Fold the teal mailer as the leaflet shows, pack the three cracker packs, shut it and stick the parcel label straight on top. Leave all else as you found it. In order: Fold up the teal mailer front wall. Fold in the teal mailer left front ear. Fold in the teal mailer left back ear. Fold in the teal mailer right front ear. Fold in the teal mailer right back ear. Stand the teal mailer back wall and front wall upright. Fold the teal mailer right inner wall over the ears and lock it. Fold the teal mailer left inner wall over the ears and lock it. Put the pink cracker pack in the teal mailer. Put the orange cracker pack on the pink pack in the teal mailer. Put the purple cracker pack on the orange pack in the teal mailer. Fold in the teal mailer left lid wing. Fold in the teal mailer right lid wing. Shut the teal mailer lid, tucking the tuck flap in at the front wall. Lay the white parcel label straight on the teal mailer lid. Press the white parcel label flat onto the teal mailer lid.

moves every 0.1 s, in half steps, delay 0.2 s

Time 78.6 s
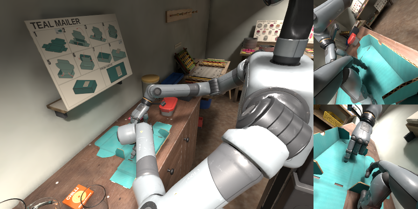C529 R469646445487599498433490426019t518521607i526571608m506544574r487540566e578600471 L474649411478596517458506409058t514504624i528403625m506456573r487459566e498597298

R500506508503494497500t500503500i500495500r500501500
R500504506504494495500i499495500
R500504506504492495500t500503500
R500506508503492497500t500503500i500496500
R500506508503494497500t500503500
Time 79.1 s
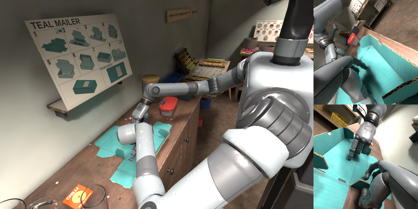C529 R471647446490600501438495421012t517525607i526564609m506544575r487540567e576598472 L474649411478596517458506409058t514504624i528403625m506456573r487459566e498597298

R498506506503496497500t500503500
Rt500503500i500499500
R497504503
Rt500502499i500496499m500500499r500500499
Rt501506497i500492496m500500497r500500497
Rt502513494i499486493
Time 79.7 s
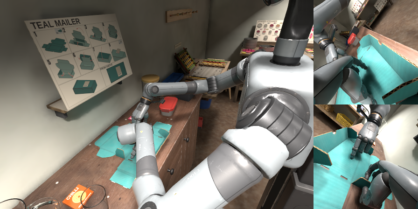C529 R471647447492600504442498419006t517530608i525561609m506544575r487541567e575597472 L474649411478596516458506409058t514504624i528403625m506456573r487459566e498597298

Rt500500501i500500501m500500501r500500501
Rt499497502i500503503
Rt500500501i500500501m500500499r500500501
Rt500506498i499494498m500500497r500500497
Rt501512495i499489494r500500497
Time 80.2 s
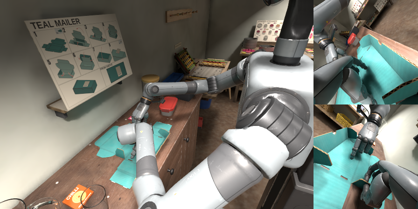C529 R471647447492600504442498419000t518534606i525555607m506544574r487540566e575597472 L474649411478596517458506409058t514504624i528403625m506456573r487459566e498597298

Rt499500502i500501502m500500503r500500502
Rt501505499i500497499m500500502r500500502
Rt502511495i499491494m500500499r500500499
Rt503517490i499486489
Rt503515491m500500497r500500497
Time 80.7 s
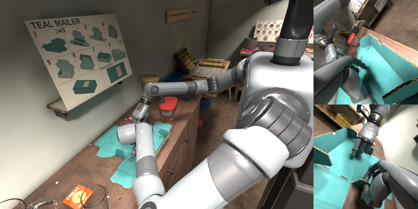C529 R471647447492600503442498419000t517537607i524553608m506544573r487540565e575597472 L474649411478596516458506409058t514504624i528403625m506456573r487459566e498597298

Rt503516491i499484489m500500497r500500497
Rm500500497
Rm500500497r500500497
Rm500500497r500500497
R503502503 L497538495
